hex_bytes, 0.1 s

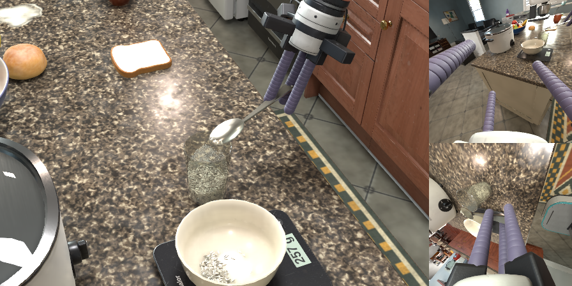R 113 592 778, -34 91 -24, 34 36 87, 24. L 255 506 152, -83 12 54, 54 0 84, 116. Camera 735, 1 66 75, 100 -1 0

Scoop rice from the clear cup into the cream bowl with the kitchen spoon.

8507CD78B6B775E7F9FFF800801801800800800000
